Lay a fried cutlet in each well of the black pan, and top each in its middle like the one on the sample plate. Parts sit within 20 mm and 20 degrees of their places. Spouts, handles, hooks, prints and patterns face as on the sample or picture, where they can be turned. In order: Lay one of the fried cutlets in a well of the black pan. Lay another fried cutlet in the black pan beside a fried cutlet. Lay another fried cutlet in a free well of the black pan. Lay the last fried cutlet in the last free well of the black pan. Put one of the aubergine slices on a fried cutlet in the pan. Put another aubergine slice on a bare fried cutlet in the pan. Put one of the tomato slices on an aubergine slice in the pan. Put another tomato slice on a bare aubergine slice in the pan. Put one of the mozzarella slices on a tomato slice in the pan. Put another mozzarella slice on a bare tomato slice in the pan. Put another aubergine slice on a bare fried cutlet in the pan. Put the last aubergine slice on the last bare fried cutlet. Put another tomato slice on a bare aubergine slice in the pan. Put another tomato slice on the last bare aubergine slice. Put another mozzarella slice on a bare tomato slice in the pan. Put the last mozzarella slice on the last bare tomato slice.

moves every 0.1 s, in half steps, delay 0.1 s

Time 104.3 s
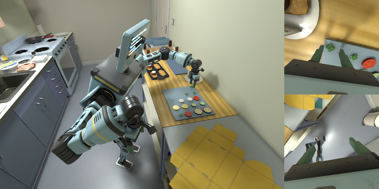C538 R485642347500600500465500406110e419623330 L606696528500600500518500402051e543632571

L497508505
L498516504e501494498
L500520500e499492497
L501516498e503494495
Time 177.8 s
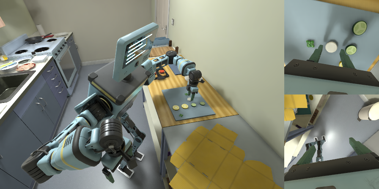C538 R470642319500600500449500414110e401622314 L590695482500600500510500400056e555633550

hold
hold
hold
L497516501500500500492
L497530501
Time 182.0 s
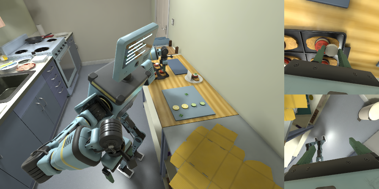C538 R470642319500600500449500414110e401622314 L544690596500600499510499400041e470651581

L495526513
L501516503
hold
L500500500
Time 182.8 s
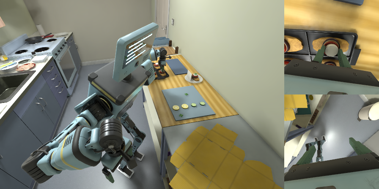C538 R470642319500600500449500414110e401622314 L543694599500600500510500400051e469652581

hold
hold
L500498500
L500494500
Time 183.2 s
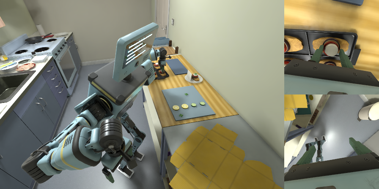C538 R470642319500600500449500414110e401622314 L543693599500600500510500400051e469652581

L502480496
L505468487500502500500
L518470458500508500500
L532476427500514500500
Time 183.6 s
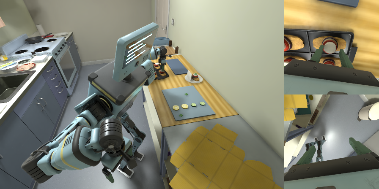C538 R470642319500600500449500414110e402622314 L545688595500600500507500400051e471650581

L540486412499516502500
L543494407499516502500
L544498405500518500500
L542500404500518500500
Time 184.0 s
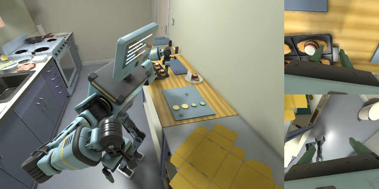C538 R470642319500600500449500414110e402622314 L554686575500600501494501400051e480650583

L541502406498516499500
L543502407498516499500e564490503
L544500405500516500500e572480502
L542500404499516502500
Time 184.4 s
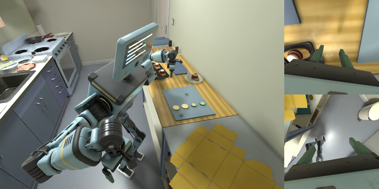C538 R470642319500600500449500414110e402623314 L563686554500600501482501402051e494647584

L541500406498518499500
L543500407498518499500
L543500407500516500500
L544500405500516500500
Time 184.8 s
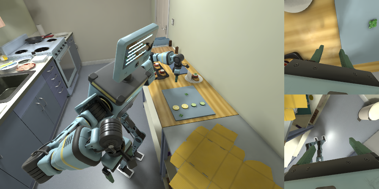C538 R470642319500600500449500414110e402623314 L573686533500600501469501405051e513644580

L544502405498516499500
L544502405498516499500
L540508408500516500500
L537518413500516500500
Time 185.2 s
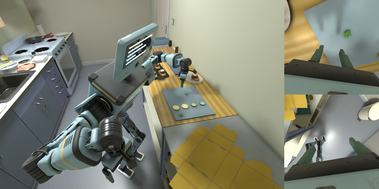C538 R470642319500600500449500414110e402623314 L582687512500600501458501409051e533639571

L532530431498514499500
L524538451498512499500
L511536474500508500500
L503528490500504500500
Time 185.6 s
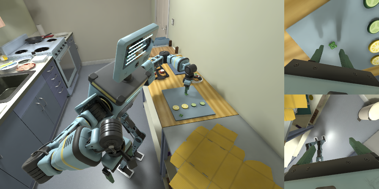C538 R471642319500600500449500414110e402623314 L587694501500600501450501413051e543637564

L501516498
hold
hold
hold
L497504501500500500489
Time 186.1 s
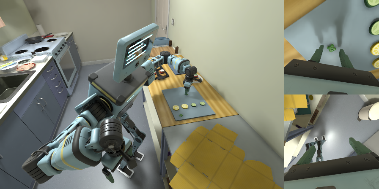C538 R470642319500600500449500414110e402623314 L587696500500600500449500414051e544638564

L495508502
L495516502
L497520501e501496503
L500518500e502494501
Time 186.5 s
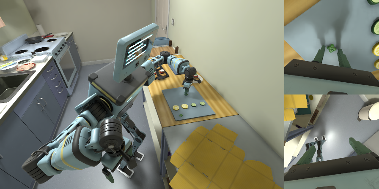C538 R470642319500600500449500414110e402623314 L586699501500600501449500414040e543638564

L501512498e503496499
Le500500500
hold
hold
L500500500500500500474
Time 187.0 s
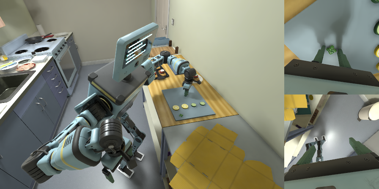C538 R470642319500600500449500414110e401622314 L587701501500600500449501414041e543637564

L500498500
hold
L500498500
hold
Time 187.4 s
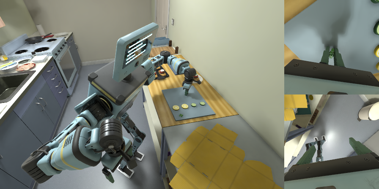C538 R470642319500600500449500414110e401622314 L587700501500600501449501414015e543637564

hold
hold
hold
hold
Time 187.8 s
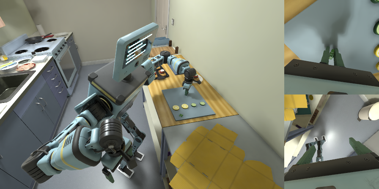C538 R470642319500600500449500414110e401622314 L587700501500600500449501414015e543637564

hold
hold
hold
L499478502500502500500
